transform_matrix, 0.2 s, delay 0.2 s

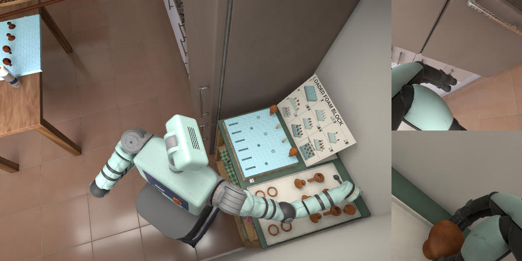R 455 -706 916, 0 0 -100, 66 -75 0, 46, tips 13 9 104, 20 68 105, 6 68 105. L 83 383 693, 17 29 -94, -98 8 -16, 81, tips 13 10 103, 18 -89 104, 3 -90 105. Base. Camera -155 -249 2216, 33 26 -91, 57 -82 -3
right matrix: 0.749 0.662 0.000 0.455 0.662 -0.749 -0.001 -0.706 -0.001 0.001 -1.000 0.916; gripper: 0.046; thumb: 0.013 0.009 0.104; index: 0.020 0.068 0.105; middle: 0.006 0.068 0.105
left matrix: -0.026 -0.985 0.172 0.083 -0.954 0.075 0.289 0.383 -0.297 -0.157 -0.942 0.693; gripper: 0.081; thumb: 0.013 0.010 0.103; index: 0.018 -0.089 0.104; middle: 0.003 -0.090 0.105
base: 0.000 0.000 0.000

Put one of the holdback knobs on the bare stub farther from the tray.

right matrix: 0.578 0.816 -0.003 0.475 0.816 -0.578 0.000 -0.647 -0.002 -0.003 -1.000 0.979; gripper: 0.031; thumb: 0.014 0.027 0.102; index: 0.019 0.060 0.105; middle: 0.006 0.059 0.104
left matrix: -0.026 -0.985 0.172 0.083 -0.955 0.075 0.288 0.383 -0.297 -0.157 -0.942 0.693
